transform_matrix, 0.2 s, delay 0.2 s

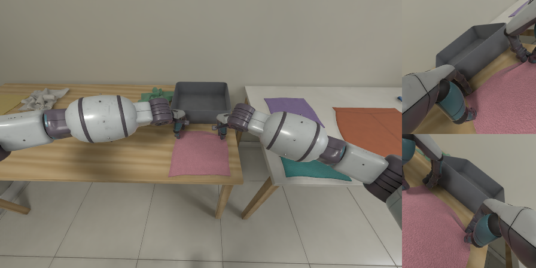R 726 -106 803, 0 1 -100, 99 16 0, 0, tips 20 47 154, 25 67 155, 6 65 154. L 740 108 815, 0 0 -100, -98 17 0, 43, tips 21 -26 153, 30 -89 155, 6 -89 154. Base. Head 0 49. Camera 211 0 1395, 66 0 -75, 0 -100 0
right matrix: -0.160 0.987 0.004 0.726 0.987 0.160 0.005 -0.106 0.005 0.005 -1.000 0.803; gripper: 0.000; thumb: 0.020 0.047 0.154; index: 0.025 0.067 0.155; middle: 0.006 0.065 0.154
left matrix: -0.175 -0.985 -0.002 0.740 -0.985 0.175 0.002 0.108 -0.002 0.003 -1.000 0.815; gripper: 0.043; thumb: 0.021 -0.026 0.153; index: 0.030 -0.089 0.155; middle: 0.006 -0.089 0.154
base: 0.000 0.000 0.000
head: -0.001 0.851

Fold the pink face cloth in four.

right matrix: -0.160 0.987 0.001 0.727 0.987 0.160 0.004 -0.107 0.004 0.002 -1.000 0.799; thumb: 0.025 0.080 0.140; index: 0.029 0.044 0.146; middle: 0.007 0.056 0.149
left matrix: -0.175 -0.985 -0.002 0.746 -0.985 0.175 0.003 0.106 -0.003 0.002 -1.000 0.815; gripper: 0.042; middle: 0.005 -0.089 0.155
